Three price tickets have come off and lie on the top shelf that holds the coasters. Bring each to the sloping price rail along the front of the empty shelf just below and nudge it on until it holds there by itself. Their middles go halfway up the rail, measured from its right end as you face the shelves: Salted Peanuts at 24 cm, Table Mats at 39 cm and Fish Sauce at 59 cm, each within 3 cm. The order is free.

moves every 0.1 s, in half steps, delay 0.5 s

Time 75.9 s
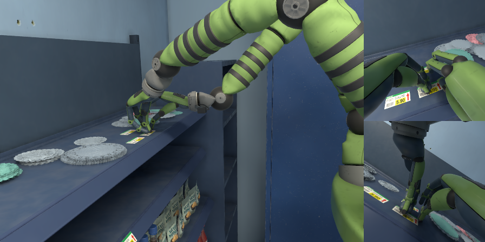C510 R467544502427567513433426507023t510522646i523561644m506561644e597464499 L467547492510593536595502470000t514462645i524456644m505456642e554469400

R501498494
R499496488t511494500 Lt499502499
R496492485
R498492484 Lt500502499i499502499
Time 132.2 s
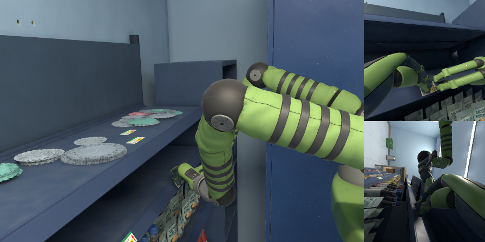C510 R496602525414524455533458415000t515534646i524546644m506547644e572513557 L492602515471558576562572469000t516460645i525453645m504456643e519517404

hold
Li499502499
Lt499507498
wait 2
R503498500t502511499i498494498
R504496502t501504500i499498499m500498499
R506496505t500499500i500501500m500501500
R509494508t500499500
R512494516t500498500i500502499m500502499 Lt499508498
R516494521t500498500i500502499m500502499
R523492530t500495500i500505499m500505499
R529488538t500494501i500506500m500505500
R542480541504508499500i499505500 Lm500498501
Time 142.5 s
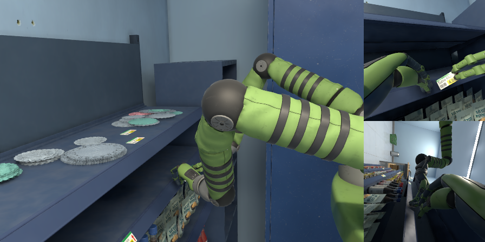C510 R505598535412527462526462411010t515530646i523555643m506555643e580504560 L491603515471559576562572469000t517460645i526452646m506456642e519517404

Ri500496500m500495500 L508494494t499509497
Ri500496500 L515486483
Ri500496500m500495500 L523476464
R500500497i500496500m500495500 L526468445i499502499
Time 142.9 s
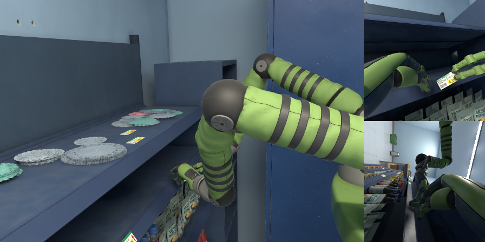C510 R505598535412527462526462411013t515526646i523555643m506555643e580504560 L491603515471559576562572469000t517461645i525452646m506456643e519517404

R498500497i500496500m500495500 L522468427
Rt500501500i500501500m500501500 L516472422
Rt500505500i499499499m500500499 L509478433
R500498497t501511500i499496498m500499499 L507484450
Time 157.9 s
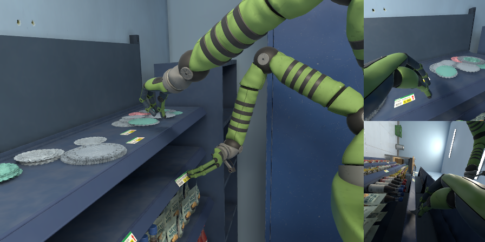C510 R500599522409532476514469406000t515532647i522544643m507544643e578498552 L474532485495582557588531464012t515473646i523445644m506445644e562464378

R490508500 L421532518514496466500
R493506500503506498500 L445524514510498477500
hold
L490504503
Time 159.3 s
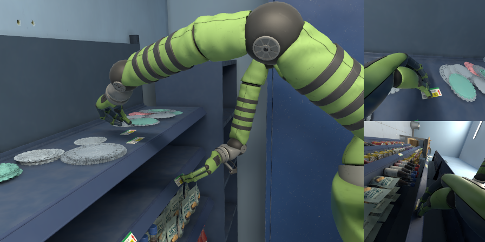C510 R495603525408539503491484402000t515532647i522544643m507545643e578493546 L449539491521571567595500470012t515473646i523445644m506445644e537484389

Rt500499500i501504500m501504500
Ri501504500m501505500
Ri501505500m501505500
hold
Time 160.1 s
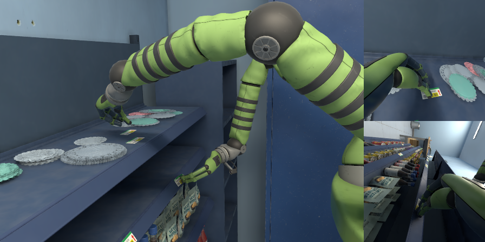C510 R495603525408539503490484402008t514532646i522555643m507556643e578493546 L449539491521571567595500470012t515473646i523445644m506445644e537484389

R496498488519524495500
R495498484525534493500
R495498481528540491500t500499500
R495500481528542491500
R497500482527540489500
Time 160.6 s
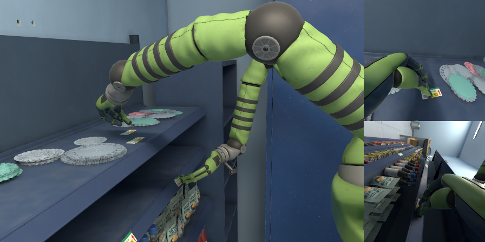C510 R495603525408539504489485402009t514533646i523557644m507557643e578493546 L449539491521571567595500470012t515473646i523445644m506445644e537484388

R499500488521530491500
Ri500503501
Ri500504501
Ri500506502
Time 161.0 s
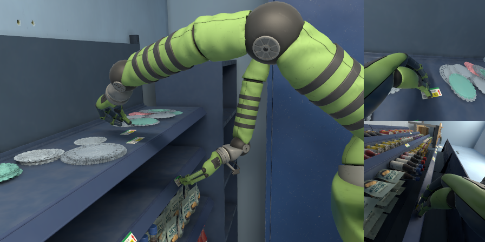C510 R494603523413540527470499405010t515531646i523556644m507557643e577488537 L449539491521571567595500470012t515473646i523445644m506445644e537484388

hold
hold
Rt500501500i501500500
R497502500i501500500
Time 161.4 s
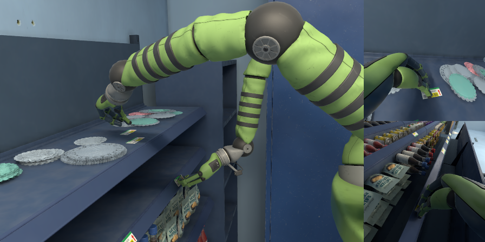C510 R494603523418540541459509409011t514530646i522556643m507557643e577485529 L449540491521571567595500470012t515473646i523445644m506445644e537484389

R496500501498500497500t500499500i500501500
R496500501495502491500t500498500m500502500
R496498501493502485500t500497500i500504501m500503500
R496496501492502483500t500496500i500505501m500504500
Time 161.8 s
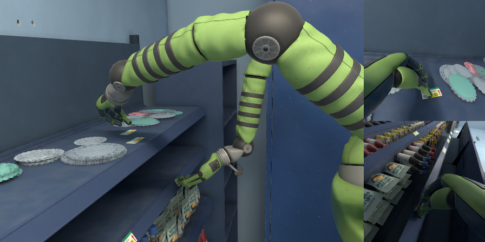C510 R494603523419541542458509410011t514531646i522556643m507557643e577485529 L449539491521571567595500470012t515473646i523445644m506445644e537484389

R496496501492502483500t500494500i500508501m500503500
R497496502492502483500i500508501m500501500
R495496504489502483500t501495501i500508502
R495496504491500485500i500507502m500499500
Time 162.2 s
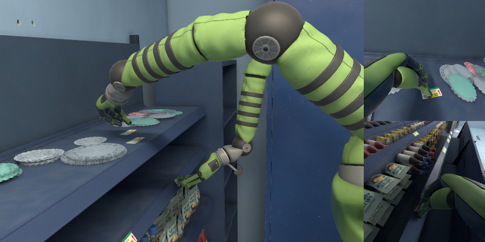C510 R494603522421544542458509410012t514530646i522555642m507559643e577484529 L449539491521571567595500470012t515473646i523445644m506445644e537484388

R497496502493500488500t501500500
R496498501i501507502
Rt500498500i502505502m499500501
Rt500502500i502500501m499499500
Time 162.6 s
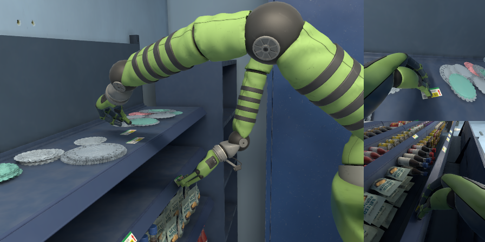C510 R493603522426553540458510410021t514524647i521559642m507561643e580481530 L449539491521571567595500470012t515473646i523445644m506445644e537484389

Rt500503500i501499500
Rt500503500
R501502504t501500500i500501501m500501500
R505502516t500498500
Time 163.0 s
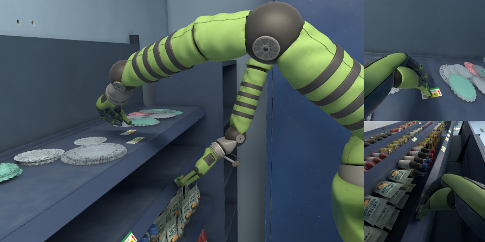C510 R493603522429558539458509410021t515524647i521561642m507560643e582480531 L449539491521571567595500470012t515473646i523445644m506445644e537484389

R509502531
R512502541t500498500i501502501
R512500549
R512500549497496502500
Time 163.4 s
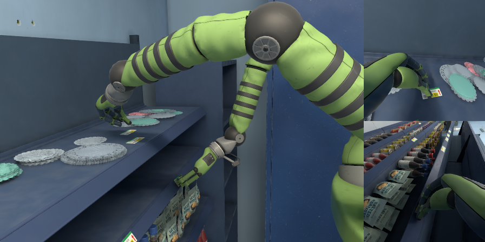C510 R493603522429558539459509409018t515525647i522559642m506559643e582480531 L449540491521571567595500470012t515473646i523445644m506445644e537484389

R511502550494492502500t500499500
R508502539t500498500i500500501m500501501
R508500529
R518490517497494502500
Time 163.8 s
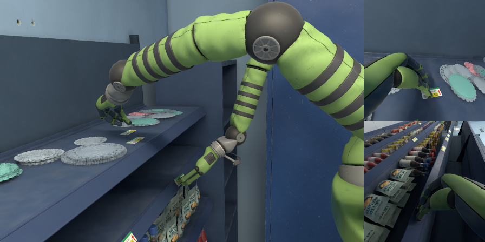C510 R495603526428558538459509409022t515523647i523560643m506560643e584480534 L449539491521571567595500470012t515473646i523445644m506445644e537484389

R527482509494492502500
R527482502494492502500
R520486500
hold
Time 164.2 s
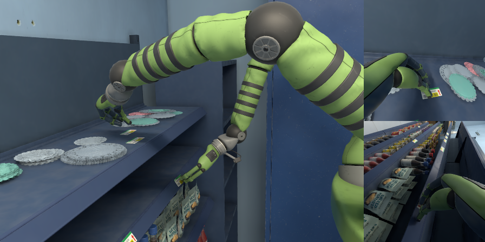C510 R496603532427559534462506408024t515522647i523561643m506561644e586481541 L449539491521571567595500470012t515473646i523445644m506445644e537484389

hold
hold
hold
R521462484492510506500 Lt500495500i500505500m500505500
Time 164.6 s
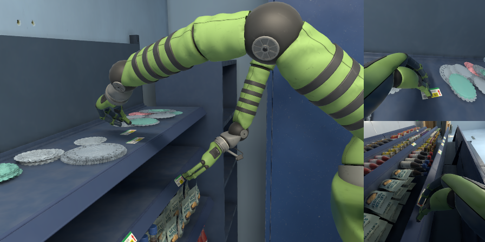C510 R499601533425559530465504406024t515521647i523561644m506561644e590479544 L449539491521571567595500470012t515473646i523445644m506445644e537484388

R540426469483522511500
R544392456475530514500 Li500505500m500505500
R538380448473534514500 Lt500496499i500505500m500505500
R524376446471534515500 Lt500496499i500505500m500505500
R514376443470534513500 Lt500496499
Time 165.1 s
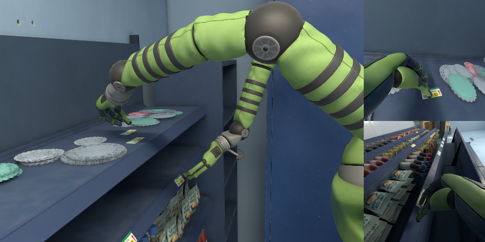C510 R500600532425559530465502406024t515521647i523561644m506561644e591479544 L449540491521571567595500470011t515472646i523446644m506446644e537484388

R504376444468532514500 Lt500499500i500502499m500501499
R499376443467532513500 Lt500496500i499504498m500502499
R489374443465530514500
R480374442464530515500
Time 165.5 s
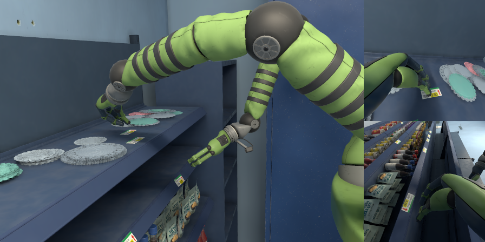C510 R506583525426558534450487414024t515521647i523561644m506561644e603468540 L449539491521571567595500470000t515466646i523453644m506453644e537484388

R469378443463528514500
R460386448463528514500
R445394454463526514500
R432404461463526514500
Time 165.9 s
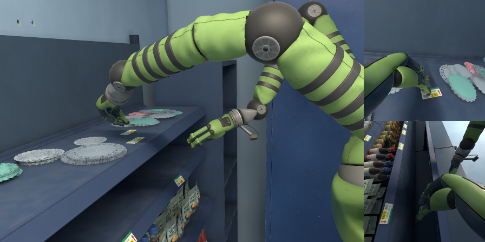C510 R506564517428559537438469428024t515521647i523561644m506561644e615461534 L449539491521571567595500470000t515465646i523455644m506455644e537484389

R417418471460524513500
R403434479460522513500
R393452489459522512500
R386468502459522512500
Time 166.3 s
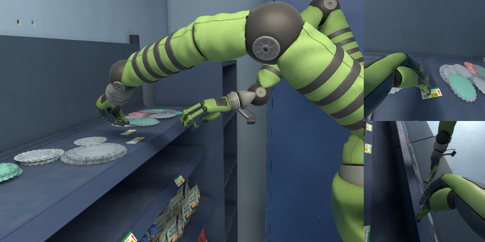C510 R500547509430562535431452446024t515521647i523561644m506561644e621457530 L449539491521571567595500470000t515465646i523455644m506455644e537484389

R383486512459520512500
R385498521459520512500
R384508526457518513500
R388514531457518513500
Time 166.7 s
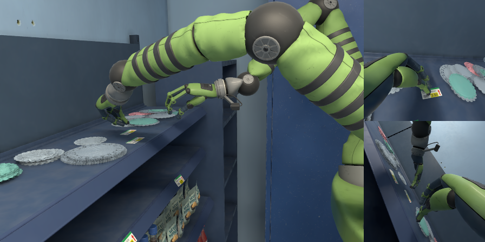C510 R486536505430564531429438467024t515521647i523561644m506561644e615458526 L449540491521571567595500470000t515465646i523455644m506455644e537484389

R402516530463516511500
R424514526469512509500
R452508517
R477504510490504503500
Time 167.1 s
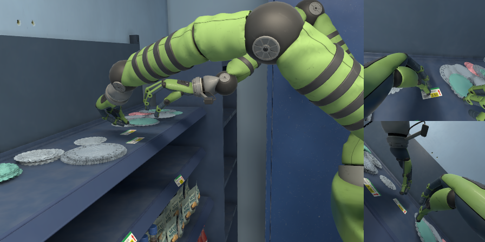C510 R467535507430567523430430490024t515521647i523561644m506561644e601464524 L449540491521571567595500470000t515465646i523455644m506455644e537484389

hold
hold
hold
hold
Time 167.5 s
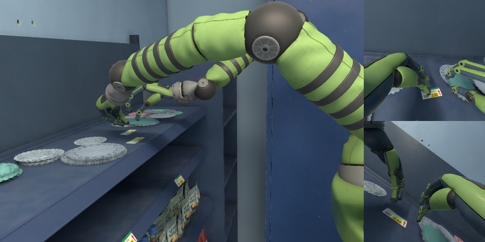C510 R453537510428567517433426508024t515521647i523561644m506561644e591471524 L449540491521571567595500470000t515465646i523455644m506455644e537484388

R500508500 L504512512
R500516500 L506524521
R501524502497500502500 L510532525
R502526503492500503500 L508532524
R504524505490500503500 L509524518
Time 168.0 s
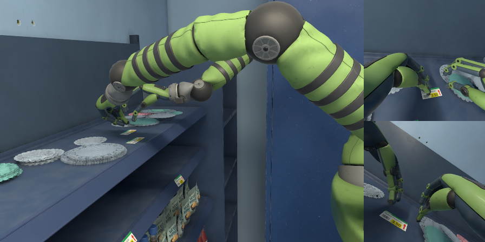C510 R452537511428567516433426510024t515521647i523561644m506561644e589471524 L449539491521571567595500470000t515465646i523455644m506455644e537484388

R502520503490500503500 L507518512
R502514496498500501500 L505512506
R500512490509500498500 L504510502
R498508481
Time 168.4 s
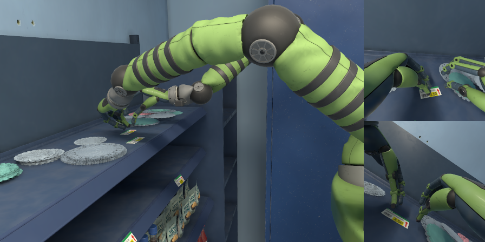C510 R452541511427567515434426511024t515521647i523561644m506561644e588473525 L449544494521571567595500470000t515465646i523455644m506455644e536486390

R494506476
R494504476
R494504479502500499500t501497500
R497504482
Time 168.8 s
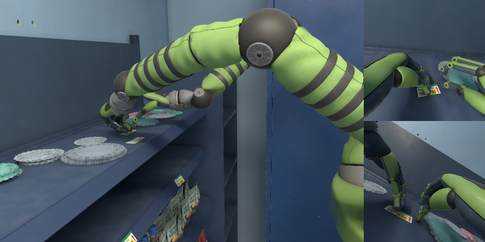C510 R452544511427567514434426513024t515522647i523561644m506561644e587474525 L450546496521571567595501470000t515465646i523455644m506455643e535486391

R497504482
R498504484t503496500
Rt505495500
hold
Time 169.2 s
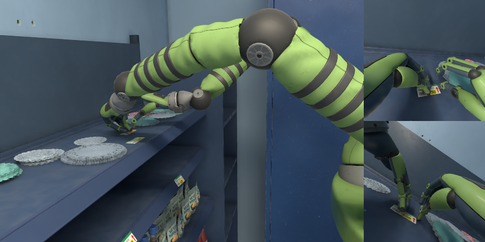C510 R451544508428567516434426510022t513523647i523561644m506561644e585474523 L450546496521571567595501470000t515465646i523455644m506455643e535487391

Rt507495500
Rt508495500
Rt509495500
Rt510495500
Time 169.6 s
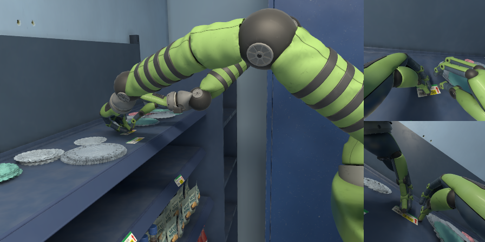C510 R450544507428567517433426510023t511522646i523561644m506561644e585474522 L450546496521571567595501470000t515465646i523455644m506455643e535487391

Rt510495500
R501504489496498501500t511495500
R504504492484498505500
R505504496469498509500t511495500
R506506501457498513500t511495500
R506506501453498514500t511494500
R503502498461498512500t511494500
R501498492
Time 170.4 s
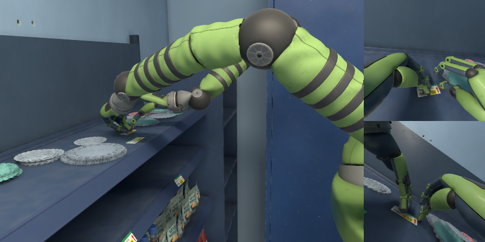C510 R450544508427567516434426511024t513522646i523561644m506561644e585475523 L450546496521571567595501470000t515465646i523455644m506455643e535487391

R499494486t511494499
R499492483
R498490481
R500488480
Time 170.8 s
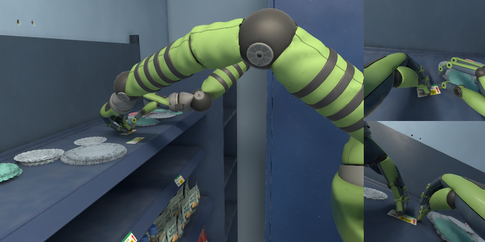C510 R451544510423564502439425526024t514522647i523561644m506561644e585476529 L450546496521571567595501470000t515465646i523455644m506455643e535487391

Rt511496500
hold
R500498480497500500500t511497500
Rt510497499
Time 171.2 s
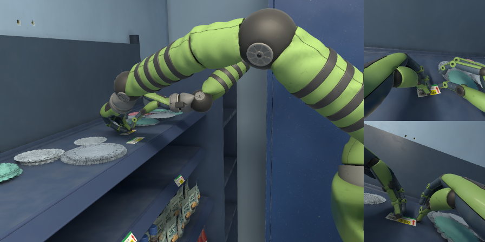C510 R451543510422563499440426529026t515520647i523561644m506561644e586476530 L450546496521571567595501470000t515465646i523455644m506456643e535487391

hold
hold
R499504488
R501508494
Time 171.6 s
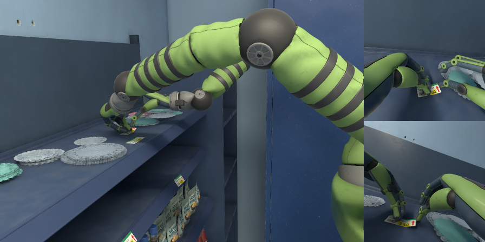C510 R451542510422563499440426529025t515520647i523561644m506561644e586476530 L450546496521571567595501470000t515465646i523455644m506455643e535487391

R500510497t507492500
Rt505492499
R501508494t504491499
Rt503492499
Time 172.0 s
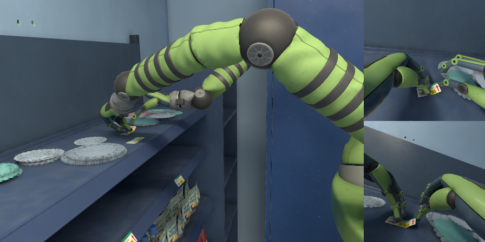C510 R451541510422563499440426529022t517524647i523561644m506561644e587475530 L450546496521571567595501470000t515465646i523455644m506455643e535487391

R501504489t502492499
R502498499500500500500t501493499 L502498499500500500500
Rt500495499
Rt499495499
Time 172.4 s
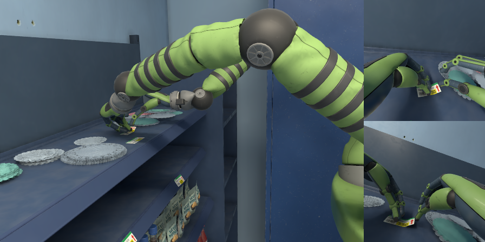C510 R451542511422563499440426529023t519522647i523561644m506561644e587476530 L450546496521571567595501470000t515465646i523455644m506456643e535487391

Rt498496499
Rt498497499
Rt497497499 L503498498
R504498499491500505500t498500500
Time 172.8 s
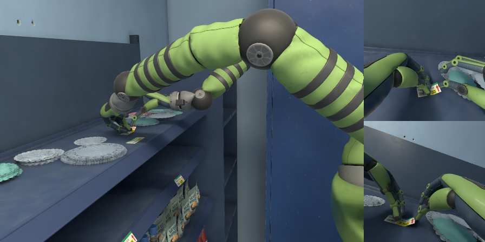C510 R451542511422563499439426529026t519519647i523561644m506561644e587476530 L450546496521571567595501470000t515465646i523455644m506456643e535487391

R504500499479498509500t498502500
R504504502470498510500
R505504506464498512500
R506504508463500511500
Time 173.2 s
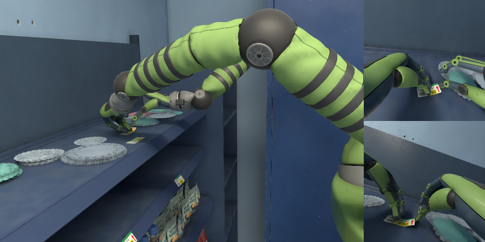C510 R451542511422563499439426529027t517519647i523561644m506561644e587475530 L450546496521571567595501470000t515465646i523455644m506456643e535487391

R506504508463500511500 L503500500i500502499
R505504506472500509500
hold
R504500502 Li499503499
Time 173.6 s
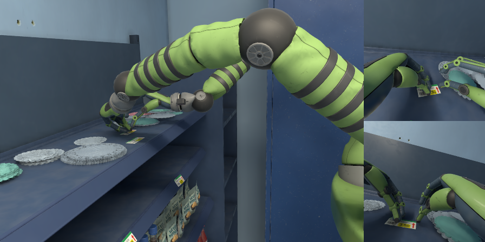C510 R451542510420559491443428538025t515520647i523561644m506561644e586477534 L450546495521571567595501470000t515465646i523455644m506455644e535486391

hold
R503498500498500501500
hold
hold
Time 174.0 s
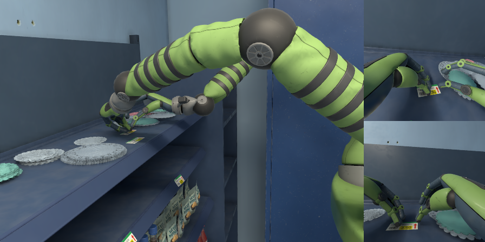C510 R451543511417553482446432550025t515521647i523561644m506561644e586479538 L450546495521571567595501470000t515465646i524455644m506455643e535486391

R504496502515500496500
R506492501530500490500
R506492501543500487500
R503492498546500485500
R502498496549500485500
R500498493549500485500
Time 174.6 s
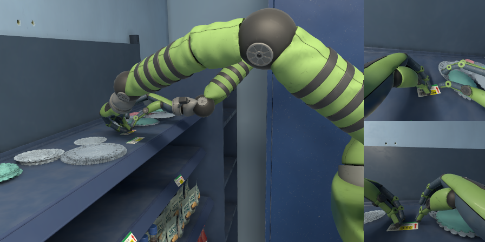C510 R451543511417552481446433551025t515521647i523561644m506561644e586480538 L450546495521571567595501470000t515465646i523455644m506455643e535486391

R500500490549500485500
R499500486545500486500
R500504487533500490500
R499506488
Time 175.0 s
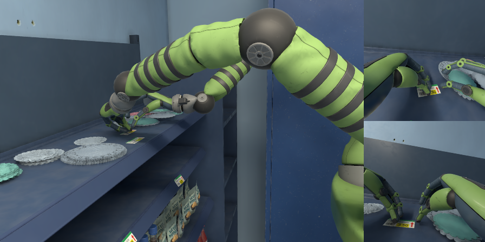C510 R452543512420560493442427536025t515521647i523561644m506561644e587476533 L450546495521571567595501470000t515465646i523455644m506455643e535486391

R499504488
R496504485
R495504481
R496502478
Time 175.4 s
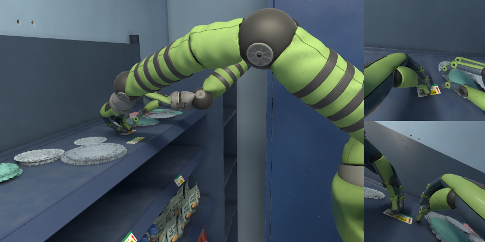C510 R452543511425566509436425517025t515521647i523561644m506561644e587474527 L450546495521571567595501470000t515465646i523455644m506455643e535486391

R497502482
R499502488496500501500t501497500
R502502499484500505500
R504504505467500510500t503496500
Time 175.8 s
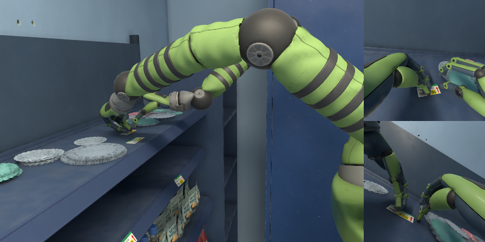C510 R451544510426566512435425513023t514522647i523561644m506561644e586474525 L450546495521571567595501470000t515465646i523455644m506455643e535486391

R506506511455500514500t504496500
R507506512449500516500
R507508512448500518500t505496500 L503498500
R507508512449500516500t505495500
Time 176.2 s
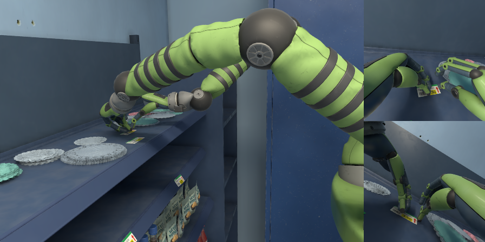C510 R451544508426566512435425513023t512523646i523561644m506561644e585475524 L450546495521571567595501470000t515465646i523455644m506455643e535486391

R505508506461498512500t505495500
Rt505494500
hold
Rt500494500
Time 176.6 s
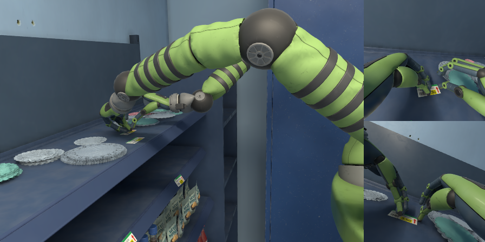C510 R451544510422563499440426529023t513523646i523561644m506561644e586477531 L450546495521571567595501470000t515465646i523455644m506455643e535486391

hold
Rt499494499
R502502496500500500500t498494499
R501494494510500497500
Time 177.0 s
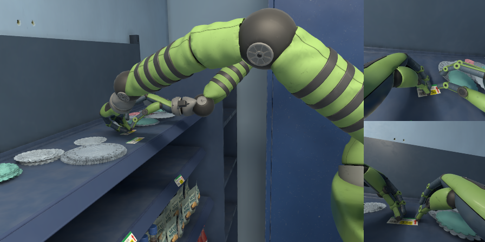C510 R451544510418556487444429543023t518522647i523561644m506561644e585479535 L450546495521571567595501470000t515465646i523455644m506455643e535486391

R501488492522500493500t497494499
R501484494533500490500
R504482499539500488500
R504486502543500487500t498497499
R504490502545500486500t499501500
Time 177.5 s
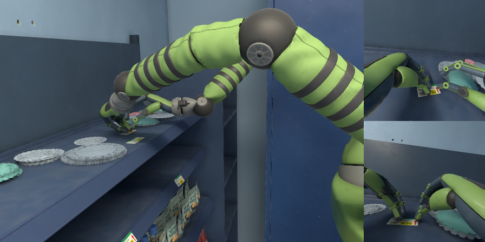C510 R451544510418556487444429543024t517522647i523561644m506561644e585479535 L450546496521571567595501470000t515465646i523455644m506455643e535486391

R503496500542500485500t500502500
R502498499536500488500
R502498499524502492500t501502500
R502498499515500496500t500501500
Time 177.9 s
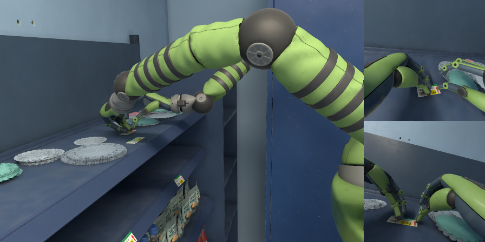C510 R451543510421562496440426531027t515518647i523561644m506561644e587475530 L450546496521571567595501470000t515465646i523455644m506455643e535486391

hold
R503498500503500500500
hold
hold
